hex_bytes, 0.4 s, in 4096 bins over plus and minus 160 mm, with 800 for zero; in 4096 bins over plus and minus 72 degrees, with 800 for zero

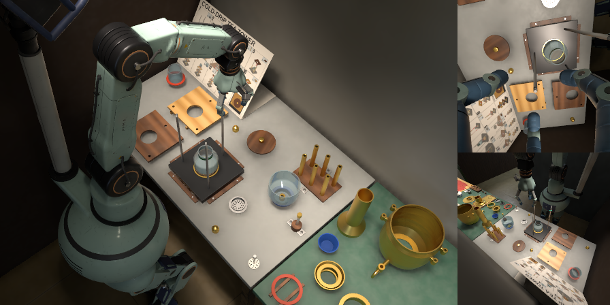R 9 1168 975, 0 100 0, -100 0 -3, 70, tips 0 -43 146, 38 22 146, -37 22 146. Base. Camera 2256, 0 83 56, 100 -1 0

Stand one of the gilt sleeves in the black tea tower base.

80080080080080080080C8008008008008008008008008009577397FC
